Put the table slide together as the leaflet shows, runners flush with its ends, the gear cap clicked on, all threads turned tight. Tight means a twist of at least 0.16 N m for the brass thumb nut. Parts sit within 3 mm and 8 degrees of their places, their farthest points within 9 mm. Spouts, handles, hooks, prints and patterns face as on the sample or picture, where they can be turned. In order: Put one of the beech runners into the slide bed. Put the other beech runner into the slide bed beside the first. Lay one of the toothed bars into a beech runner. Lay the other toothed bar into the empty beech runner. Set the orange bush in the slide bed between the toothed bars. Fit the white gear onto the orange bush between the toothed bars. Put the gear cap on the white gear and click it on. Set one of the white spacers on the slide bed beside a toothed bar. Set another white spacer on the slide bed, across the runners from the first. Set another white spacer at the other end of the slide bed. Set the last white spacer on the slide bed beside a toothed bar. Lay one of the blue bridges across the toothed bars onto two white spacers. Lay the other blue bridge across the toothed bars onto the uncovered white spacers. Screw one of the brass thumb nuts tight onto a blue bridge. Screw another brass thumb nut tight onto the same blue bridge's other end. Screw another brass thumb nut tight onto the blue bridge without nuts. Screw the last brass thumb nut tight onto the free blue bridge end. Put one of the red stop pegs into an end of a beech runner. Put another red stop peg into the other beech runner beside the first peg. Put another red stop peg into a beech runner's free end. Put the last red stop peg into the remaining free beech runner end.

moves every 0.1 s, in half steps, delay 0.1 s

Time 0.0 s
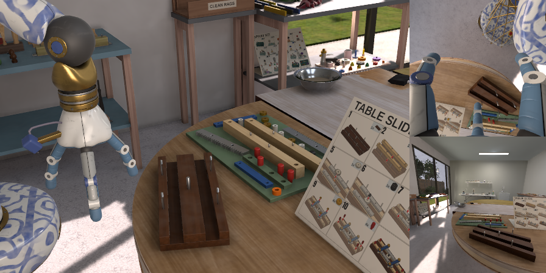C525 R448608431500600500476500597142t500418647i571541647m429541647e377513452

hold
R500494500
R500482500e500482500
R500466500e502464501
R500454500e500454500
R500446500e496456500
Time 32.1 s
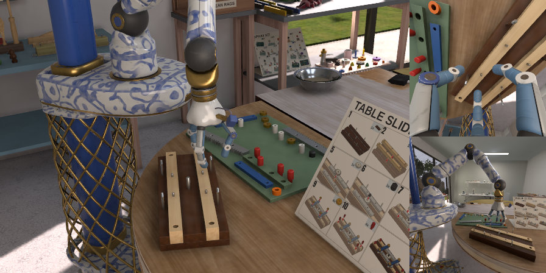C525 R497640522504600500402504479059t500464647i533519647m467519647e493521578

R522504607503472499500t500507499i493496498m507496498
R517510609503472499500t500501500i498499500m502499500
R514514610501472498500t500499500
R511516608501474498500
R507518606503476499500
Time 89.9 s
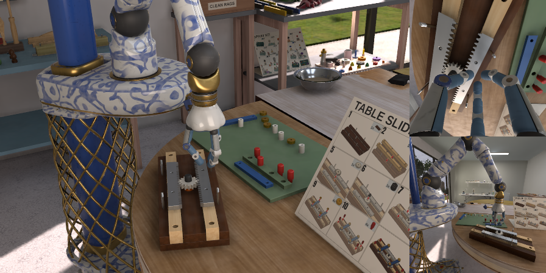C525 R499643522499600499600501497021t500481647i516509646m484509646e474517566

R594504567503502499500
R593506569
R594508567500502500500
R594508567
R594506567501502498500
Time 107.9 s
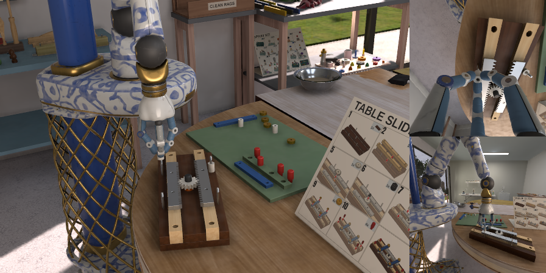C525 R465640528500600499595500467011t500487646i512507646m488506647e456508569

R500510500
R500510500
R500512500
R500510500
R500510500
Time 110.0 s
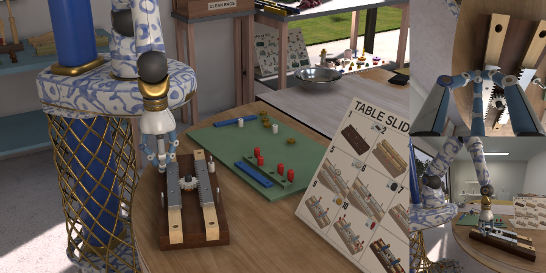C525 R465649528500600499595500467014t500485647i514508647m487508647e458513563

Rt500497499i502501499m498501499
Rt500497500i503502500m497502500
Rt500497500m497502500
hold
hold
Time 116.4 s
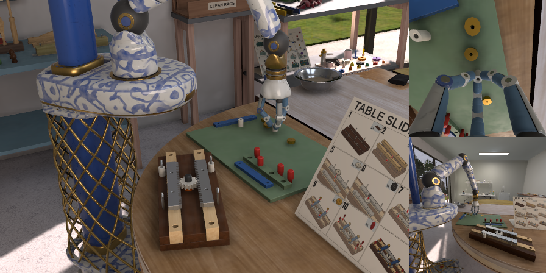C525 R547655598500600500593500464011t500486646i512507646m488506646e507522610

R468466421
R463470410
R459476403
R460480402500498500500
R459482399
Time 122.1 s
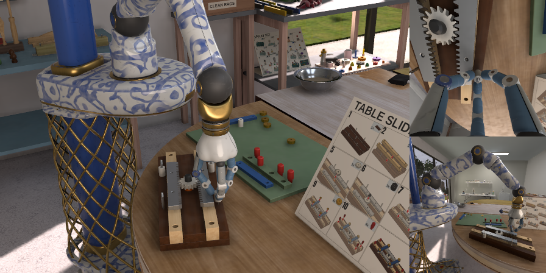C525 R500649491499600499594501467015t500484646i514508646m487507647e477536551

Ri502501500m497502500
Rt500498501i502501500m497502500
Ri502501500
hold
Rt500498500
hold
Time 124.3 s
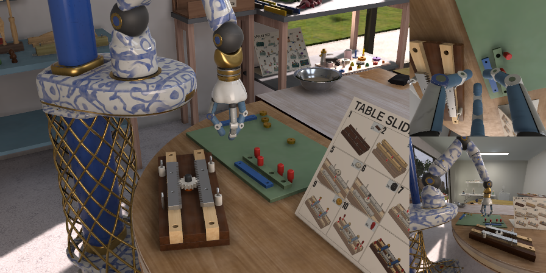C525 R511639553499600499594501465023t500480646i517510646m483510646e482508586

R518512612503502499500
R518514612
R517514614
R520514613
R520514613
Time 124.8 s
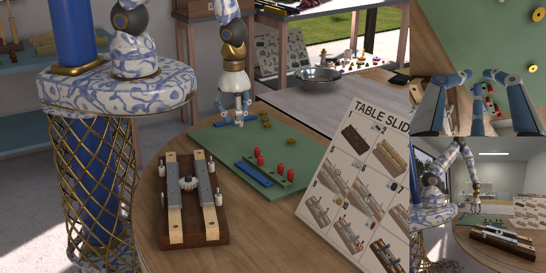C525 R515643580499600500593500464023t500480646i517509646m483510646e486507597

R518518612
R516520611
R516520602501502498500
R514522588
R510520561
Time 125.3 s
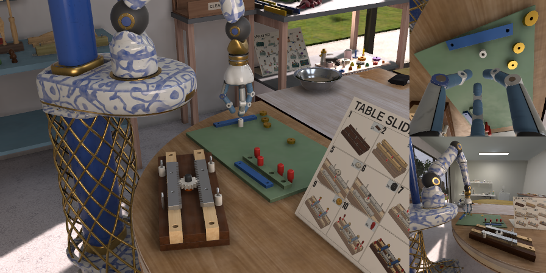C525 R521648609500600499593500463023t500480646i517510646m483510646e494509617

R505518534
R502510514
R501504503502500501500
hold
hold
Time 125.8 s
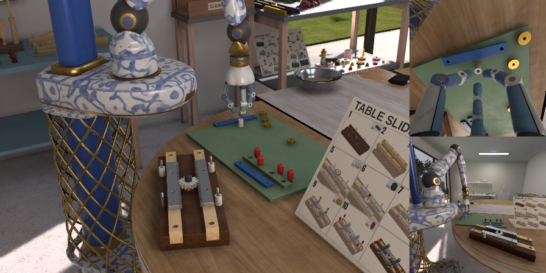C525 R522651614500600500593500463023t500480646i517510646m483510646e496511619

R499510502
R500524504
R501530503
R500526500
R498520499
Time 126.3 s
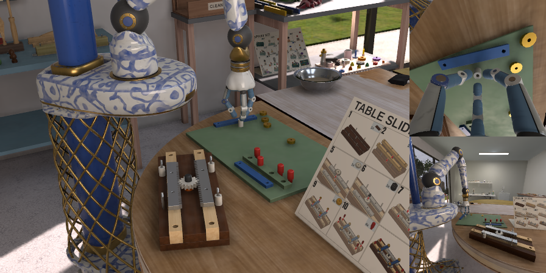C525 R522655614499600500593501463023t500480646i517510646m483510646e500514619

R500514500
hold
hold
hold
Rt500504500i496498500m504498500
hold
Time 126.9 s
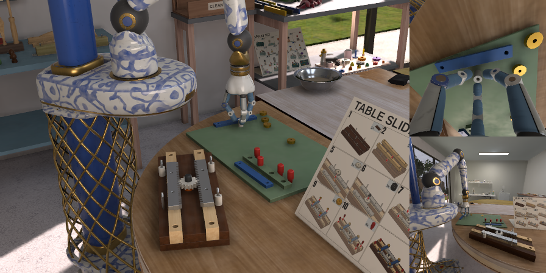C525 R522658614500600500593500463023t500480646i517509646m483510646e502517618

Ri496498500
Rt500504500i496498500m504498500
Rt500504500i496498500m504498500
Ri498499500m502499500
Rt500501499i496498498m503498498
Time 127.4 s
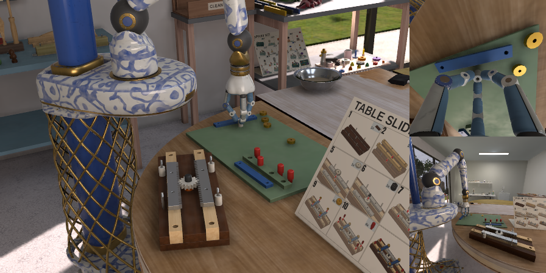C525 R522658614500600500593500463014t500485646i513507647m487507647e502517618

Rt500504497i492496495m508496495
Rt500507496i488493493m512493493
Ri489494494m511494494
hold
Ri490496495
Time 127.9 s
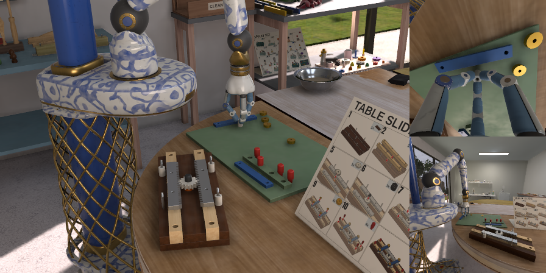C525 R522658614500600500593500463011t500486646i511506646m488506646e502517618

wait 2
R497490496
R495478488
R487468464
R480466438
R472468412
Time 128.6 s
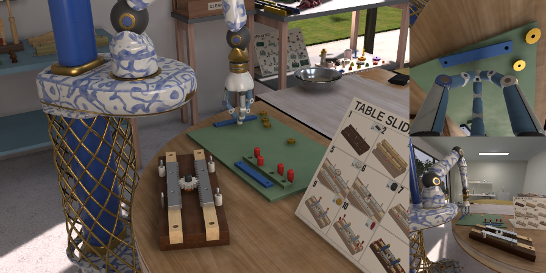C525 R521654611500600500593500463011t500486646i511506646m488506646e499513616

R467472401
R463478394500498500500
R463482394
R462484394
R462484394
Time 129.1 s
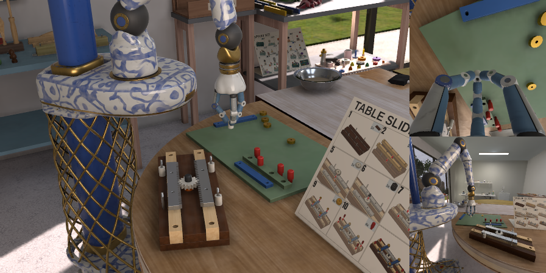C525 R512647586500600501593500464011t500486646i511506646m488506646e488508598

R462486394
R462488394498498499500e466500452
R461488395
R459488394
R458488396499500502500
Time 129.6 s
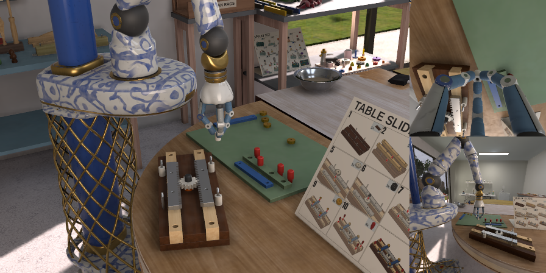C525 R501644559501600501594500465011t500486646i511506646m488506646e478507583

R459488394499498502500
R459488394
R458488396
R456486395
R455488397
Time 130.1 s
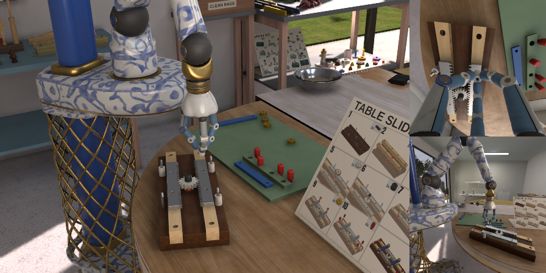C525 R490640531500600501594501466011t500486646i511506646m488506646e469510571

R455488397498498499500
R455490397
R454490396
R455492399
R457496407
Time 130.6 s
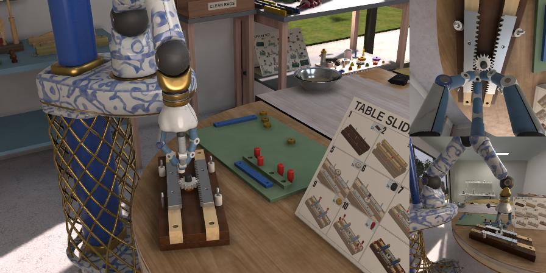C525 R476637502500600501594500467011t500486646i511506646m488506646e460520556

R462502420
R472508444
R485510468
R494506486
hold
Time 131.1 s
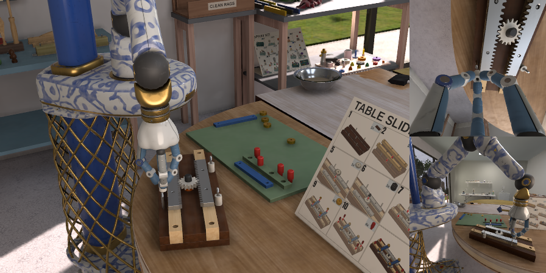C525 R469638487500600501594500467011t500486646i511506646m488506646e457527550

hold
hold
hold
R499500502500498500500
R500502504
R500504509
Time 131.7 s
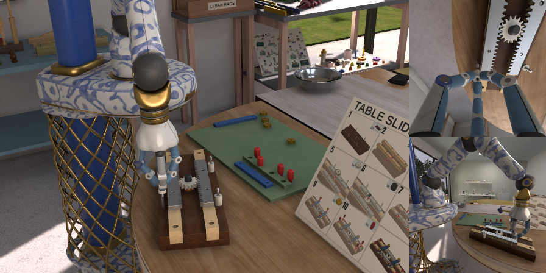C525 R469638486500600500595500468011t500486646i511506646m488506646e456527550

R499504511499500502500
R499502511
R497504510
R498506508
R498510504
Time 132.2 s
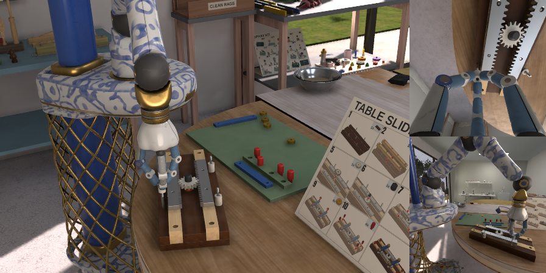C525 R469639489499600500595501468011t500486646i511506646m488506646e457526551

R500510500
R500512500
R500510500
R500510500
R500510500
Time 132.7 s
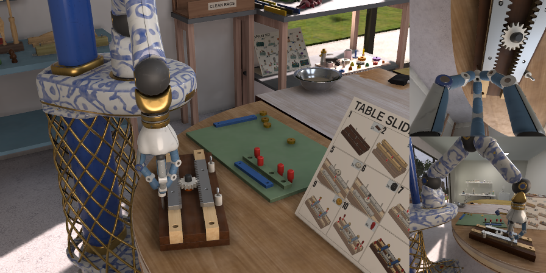C525 R468642489499600500595501468011t500486646i511506646m488506646e457527550

R500510500
R500510500
R500510500
R500512500
R500512500
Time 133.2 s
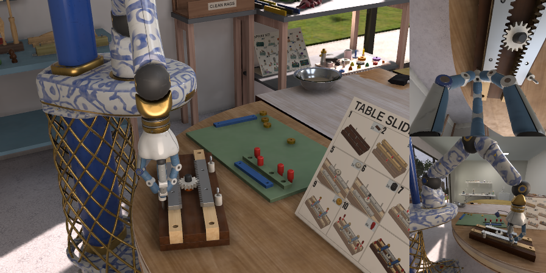C525 R468645489499600500595501468011t500486646i511506646m488506646e457529549

R500510500
R500510500
R500510500
R500510500
hold
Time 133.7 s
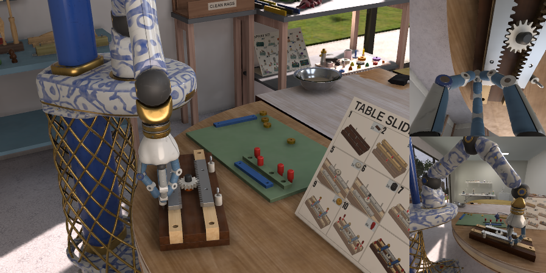C525 R468648489499600500595501468011t500486646i511506646m488506646e458531548

hold
hold
R500500500t500504498i495498498m505497497
Rt500501500i499500500m501500500
Rt500499500i501500500m499500500
Rt500498500i502501500m499501500
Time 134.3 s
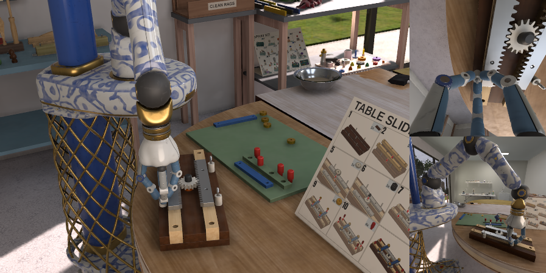C525 R468649489499600500595501468012t500486646i512506646m487507646e458531547

Rt500497500m498501500
Rt500497500i502502500
Rt500498500i502502500m498501500
Ri502501500
Rt500501500
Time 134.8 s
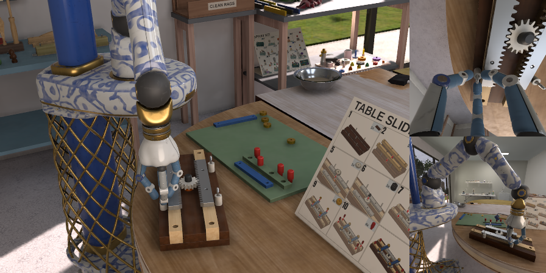C525 R468649489499600500595501468020t500482646i515508646m484509647e458531547

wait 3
R501488503t500495500i505503500m496503500
R506476505500502500500t500489500i510506500m491506500
R521462520500506500500t500488500i510506500m490506500
R539458538502510501500
R558464558502516501500
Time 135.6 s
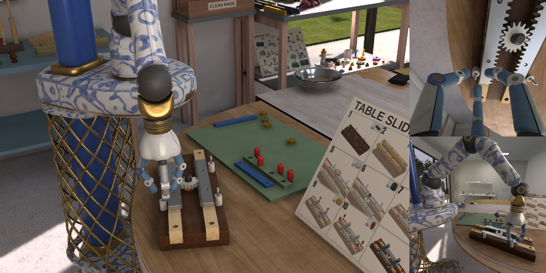C525 R470644490499600500594501466036t500473646i522513646m477513647e458528550

R569478573501520503500
R571492582501522503500i501501500
R570500589502522501500
R564506590502522501500
R559508592504520502500
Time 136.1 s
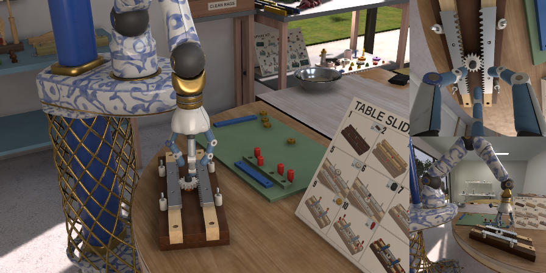C525 R487640509498600500587502450044t500470646i526515646m474515647e469518562

R554510597504520502500
R551510599502520501500
R545510601502520501500
R543510602502520501500
R538510602504520502500
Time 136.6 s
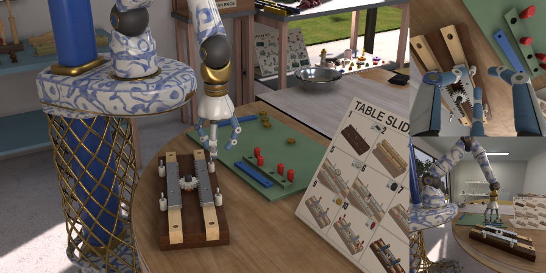C525 R503642537497600502575503434045t500470646i526515646m474515647e481513577

R535510605502518501500
R530508605502518501500
R527508607502518501500
R525508606502518501500
R522510607503516499500
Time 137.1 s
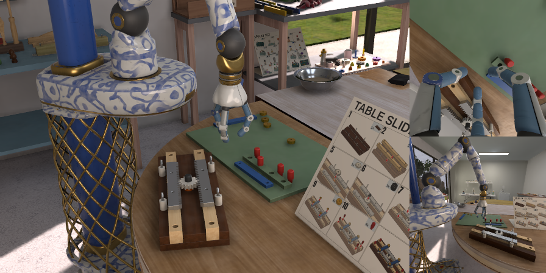C525 R511645561496600503564505423045t500470646i526515646m474515647e487511588

R520510608504516500500
R517510609504516502500
R513510607502516501500
R510510610502516501500
R508512609502516501500
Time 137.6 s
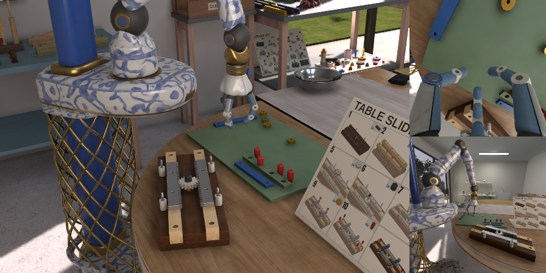C525 R517648593497600505550506414045t500470646i526515646m474515647e493510606

R506514608502516501500
R507514598503514499500
R503516584503512499500
R501516556
R501514534502504501500
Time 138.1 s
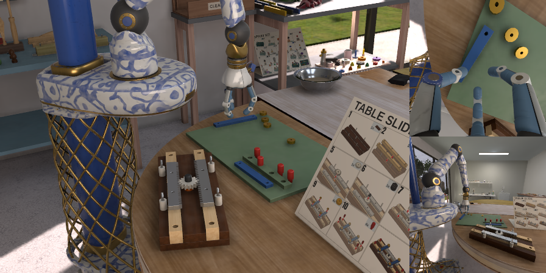C525 R518651616497600506539507408045t500470646i526515646m474515647e497511618

R502508514
hold
hold
hold
R500512500
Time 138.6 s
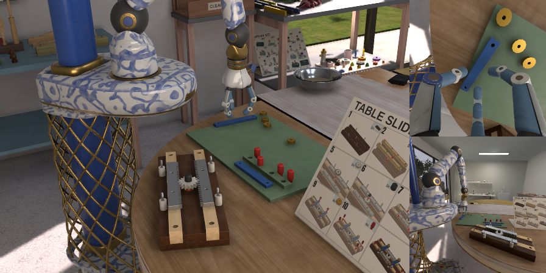C525 R519653621497600507538508408045t500470646i526515646m474515647e498513620

R502526501
R502532501
R503528499
R500522500
R500514500
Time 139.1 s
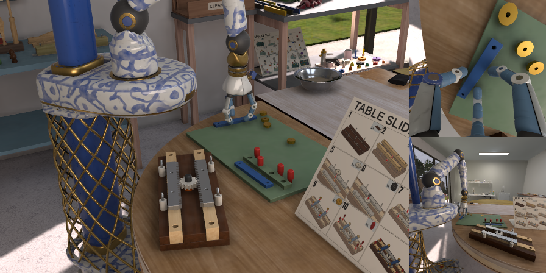C525 R519660621497600507538508408045t500470646i526515646m474515647e503518618

R500506500
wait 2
Rt500505502
Rt500507501
Rt500507501
Rt500509500
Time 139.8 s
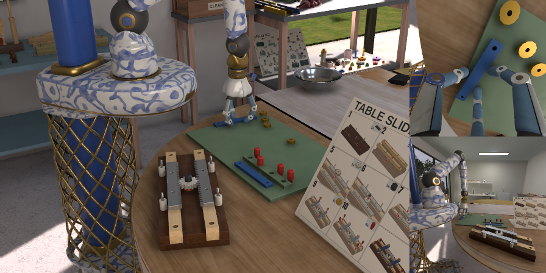C525 R519661621497600507538508408042t500473647i526515646m473515646e504519618

Rt500510499
Rt500511498
Rt500511498
hold
hold
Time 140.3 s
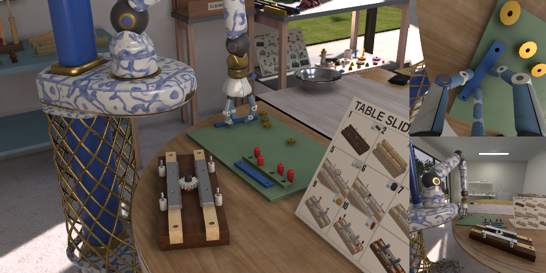C525 R519661621497600507538508408037t500482648i526517646m474516646e504519618

Rt500514494
hold
Ri500496500
R499502497t500511495m500495500
R500496491
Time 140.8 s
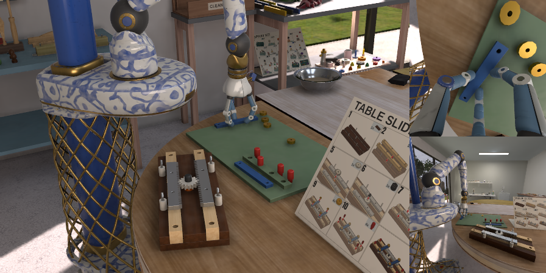C525 R519661621497600507538508408037t500486648i526519646m474519647e504519618

R498488481500502500500
R496480458500504500500
R494474432500506500500
R491474411500506500500
R488474398500508500500
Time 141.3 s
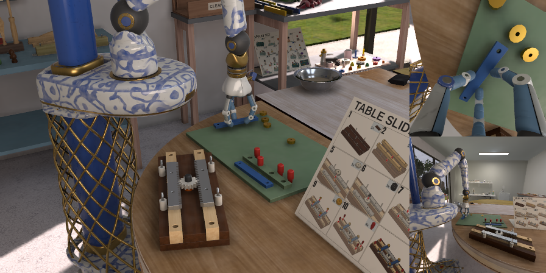C525 R518657612497600507535508407037t500486647i526520647m473519647e501516612

R482476393500508500500
R480476394500508500500
R475478394500508500500
R472478394498508499500
R465478395497510501500
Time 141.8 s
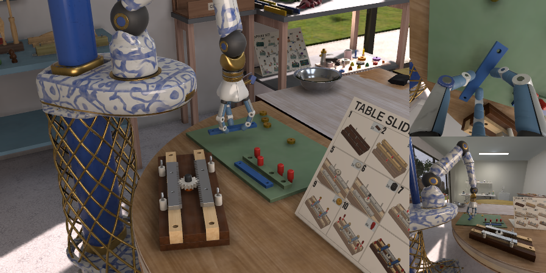C525 R513651585498600508529508405037t500486647i526520647m473519647e493512596

R463478396499510502500
R458478401500510500500
R454478401500508500500
R447480404499508502500
R444480407497510501500
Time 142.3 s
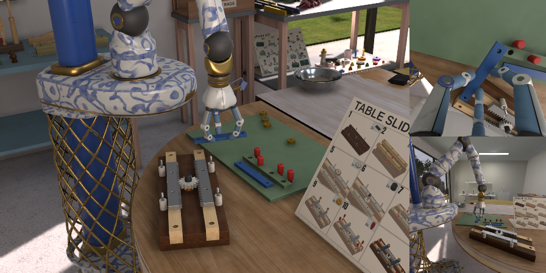C525 R502645559499600508521508403037t500486647i526520647m473519647e483510584

R440482410498510499500
R435482411500510500500
R436488423499508502500
R445494436499506502500
R459502457499504502500
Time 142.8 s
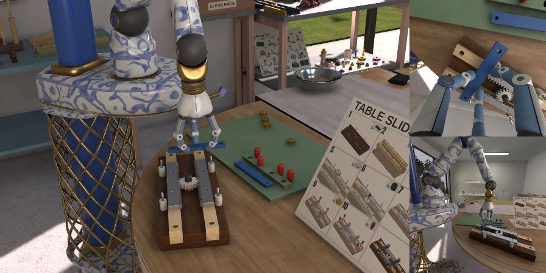C525 R486641536499600508513508401037t500486647i526520647m473519647e474511574

R475506474500504500500
R489506490
hold
hold
hold
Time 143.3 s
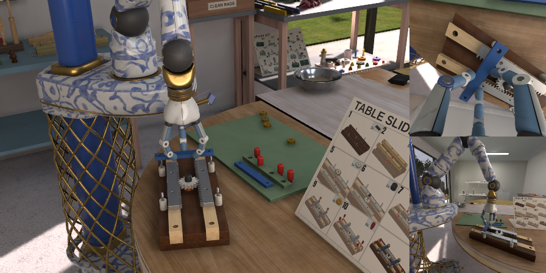C525 R480641530499600508510508401037t500486647i526520647m473519647e472512570

hold
R500500500497500501500
R504500502496500500500
R505502503494498499500
R505506503494498499500
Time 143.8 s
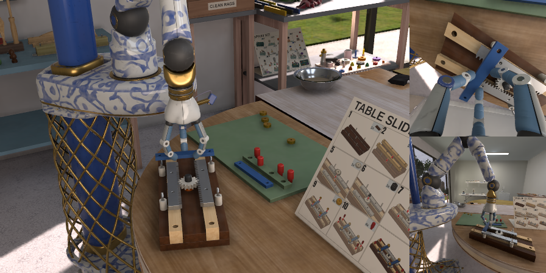C525 R481642530499600506510506401037t500486647i526520647m473519647e472512571

R502508501
R500510500
R500510500
R500508500
R500508500
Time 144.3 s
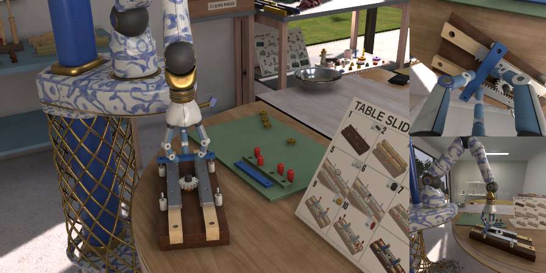C525 R481644530499600504511504401037t500486647i526520647m473519647e473513570

R500510500
R500510500
R500508500
R500508500
R500510500
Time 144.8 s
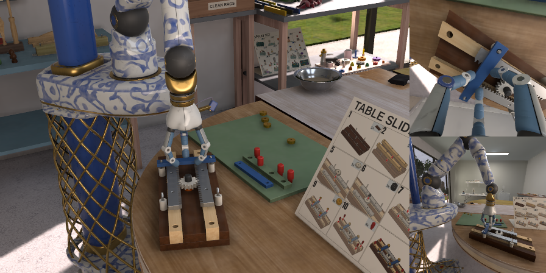C525 R481647530499600504511504401037t500486647i526520647m473519647e473514568

R500508500
R500504500
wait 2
Rt500508497i500496500m500496500
R500496500t500503499i500499500m500499500
Rt500499500i501500500m499500500
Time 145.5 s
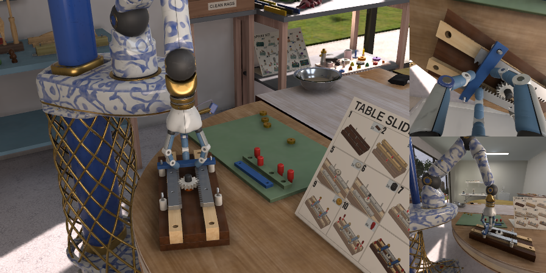C525 R481648530499600504511504401037t500486647i526520647m473519647e474515568

Rt500499500i502500500m499500500
Rt500498500i502501500m498501500
R500498500t500498499i503501500m497501500
R500492500t500493499i506502500m494502500
R500484500t500483499i510503500m490503500
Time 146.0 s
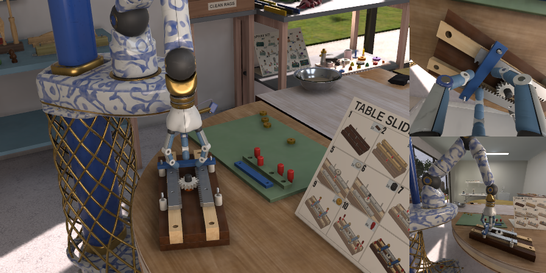C525 R481647530499600504511504401043t500483647i528522647m471521647e473515568

R500478500t500477499i514504499m487505499
R500476500m490503499
Ri506501500m495501500
R500494500t500497500i500499500m500499500
Ri497498500m502498500
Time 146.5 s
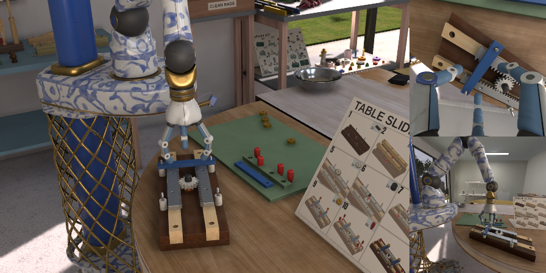C525 R481643530500600504511504401076t500459646i542525647m458525647e473512571

Ri496497500m504497500
Ri496497500m504497500
Rt500502500i499499500m501499500
R500492500500502500500t500507500i495497500m505497500
R504482500500506500500t500510500i491495500m509495500
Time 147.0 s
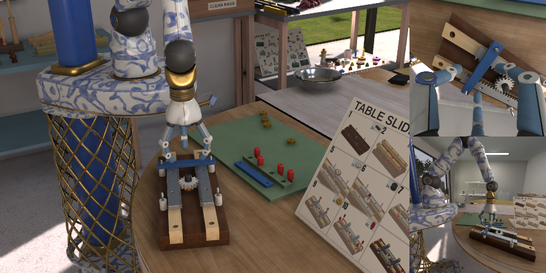C525 R481643530500600504511504401070t500460647i538522647m462522647e473512571

R524476501502520501500t500505500i490494500m511494500
R548474502502538501500t500505500i491495500m505497500
R572484503502558501500i496497500m505497500
R589496505503572499500i498499499m503498499
R600508505503580499500t500508498i492495497m511494497
